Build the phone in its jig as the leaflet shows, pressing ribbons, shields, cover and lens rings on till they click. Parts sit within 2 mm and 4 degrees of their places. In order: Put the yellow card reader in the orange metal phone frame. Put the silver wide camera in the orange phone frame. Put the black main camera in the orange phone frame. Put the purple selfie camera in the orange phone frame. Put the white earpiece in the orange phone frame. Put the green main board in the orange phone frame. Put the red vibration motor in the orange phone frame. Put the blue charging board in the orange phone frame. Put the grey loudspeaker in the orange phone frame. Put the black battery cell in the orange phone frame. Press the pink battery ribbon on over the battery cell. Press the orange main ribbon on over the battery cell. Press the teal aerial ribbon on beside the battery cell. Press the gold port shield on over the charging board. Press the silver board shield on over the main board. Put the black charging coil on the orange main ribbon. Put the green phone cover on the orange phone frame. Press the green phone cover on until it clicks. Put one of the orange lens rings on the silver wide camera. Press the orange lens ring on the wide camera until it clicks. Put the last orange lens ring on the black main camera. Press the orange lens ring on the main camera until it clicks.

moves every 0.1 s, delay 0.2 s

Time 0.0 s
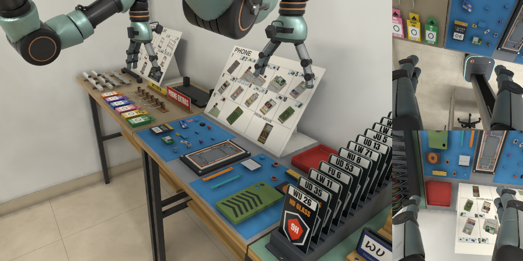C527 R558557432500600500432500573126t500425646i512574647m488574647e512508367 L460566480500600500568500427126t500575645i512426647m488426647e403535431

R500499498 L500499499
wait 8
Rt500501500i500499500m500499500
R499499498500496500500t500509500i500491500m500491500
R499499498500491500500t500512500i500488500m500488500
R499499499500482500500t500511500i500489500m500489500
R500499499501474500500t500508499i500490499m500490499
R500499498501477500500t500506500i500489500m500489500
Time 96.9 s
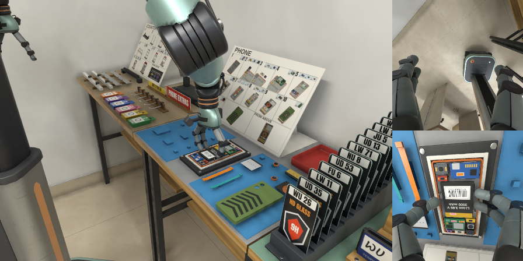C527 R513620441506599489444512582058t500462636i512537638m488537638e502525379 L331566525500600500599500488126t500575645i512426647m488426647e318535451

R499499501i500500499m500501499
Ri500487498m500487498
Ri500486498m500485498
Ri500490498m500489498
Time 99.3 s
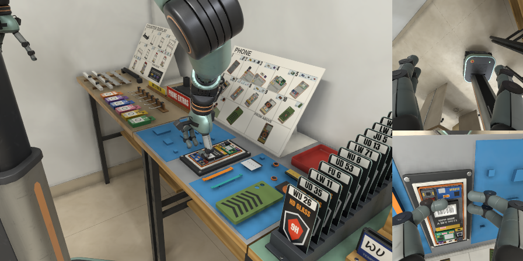C527 R502620441490598514445483582030t500476629i512523631m488523630e505516368 L331566525500600500599500488126t500575645i512426647m488426647e318534451

hold
R500501499
R500500500
R501500501
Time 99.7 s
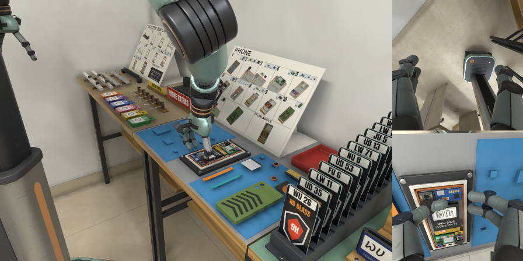C527 R502621441490598514445483582030t500476629i512523631m488523630e503517368 L331566525500600500599500488126t500575645i512426647m488426647e318535451

hold
R501499500
hold
hold
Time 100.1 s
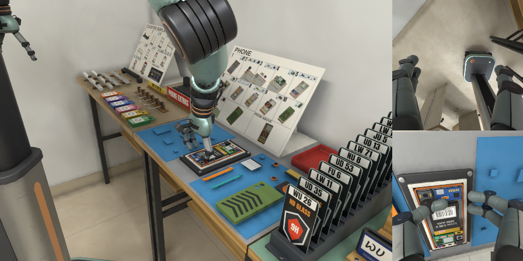C527 R503622442490598514445483582030t500476629i512523631m488523630e503518369 L331566525500600500599500488126t500575645i512426647m488426647e318534451

R500497499
R500495499
R503496502
R507499504
R506502503
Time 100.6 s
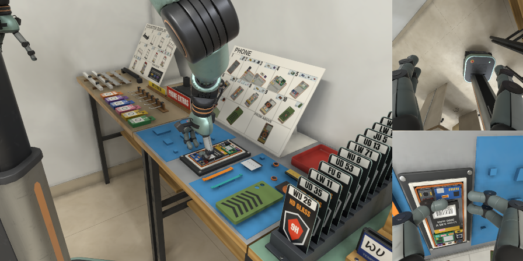C527 R503621442490598514445483582030t500476629i512523631m488523630e505517369 L331566525500600500599500488126t500575645i512426647m488426647e318534451

R502503501
R500503499
R500502499
R499501499
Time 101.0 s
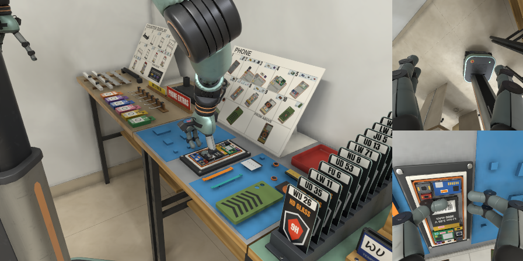C527 R505622443490598514445483582030t500476629i512523631m488523630e505518370 L331566525500600500599500488126t500575645i512426647m488426647e318535451

hold
R499498499
R500494499t500499501
R500491499
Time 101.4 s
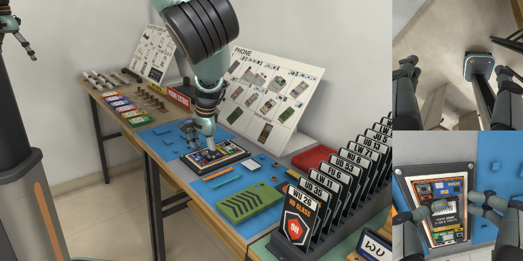C527 R505622443491599514445483582030t500476629i512523631m488523630e504518370 L331566525500600500599500488126t500575645i512426647m488426647e318534451

R499491499
R499493500
hold
R500499499
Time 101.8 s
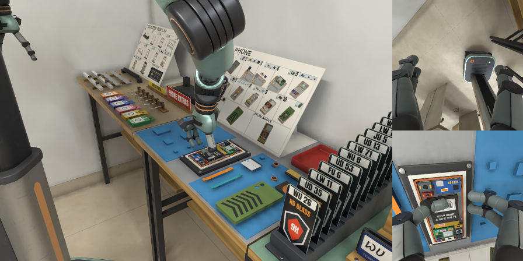C527 R505619443490598514445483582031t500476630i512523631m488523630e507515370 L331566525500600500599500488126t500575645i512426647m488426647e318535451

hold
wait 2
R499497502t500505500i500495500m500495500
R499494508
R497493527499499499500t500505500i500495500m500495500
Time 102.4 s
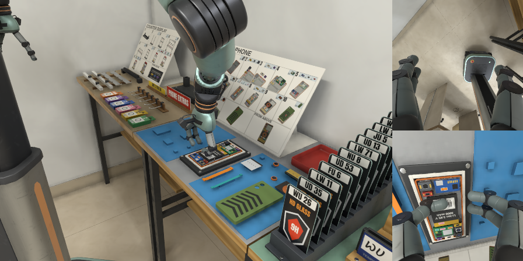C527 R505619443490598514445483582029t500477630i512523631m488522630e507515370 L331566525500600500599500488126t500575645i512426647m488426647e318535451

R494495545497499498500t500503500i500495500m500495500
R490497560496499497500t500502500i500495500m500496500
R489499568496499497500t500503500m500497500
R489500570496500497500t500499499i500499499m500499500
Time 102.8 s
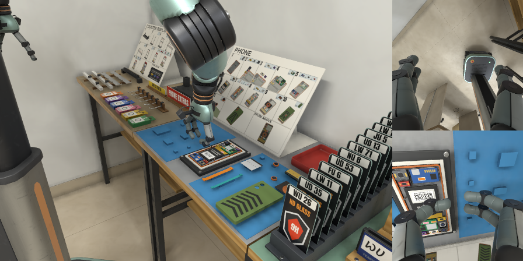C527 R503617460493599511444487582017t500482630i512516631m488516630e500527381 L331566525500600500599500488126t500575645i512426647m488426647e318535451

R490501569496500497500t500501498i500498499m500498499
R489502569496499496500t500502500i500499500m500499500
R490504567496499496500t500502500i500499500
R491506558496499497500t500502500i500498500m500498500
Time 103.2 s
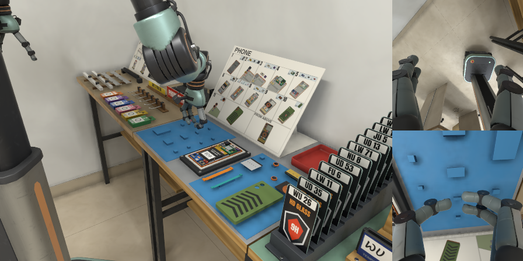C527 R499618488496600505443494582014t500483629i512514630m488514630e486539409 L331566525500600500599500488126t500575645i512426647m488426647e318535451

R493507546497500498500t500501500i500501500m500500501
R495508530i500501500m500501500
R497509517500500499500
R499507505
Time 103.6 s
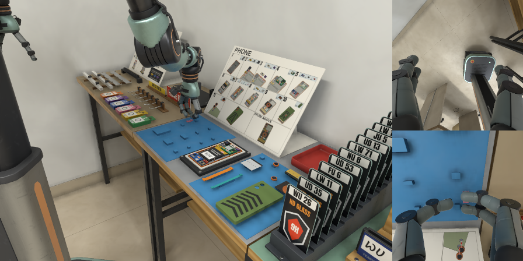C527 R496621508499600500443499582012t500485629i512514630m488513631e479537434 L331566525500600500599500488126t500575645i512426647m488426647e318535451

R500503502
R501501500
hold
hold
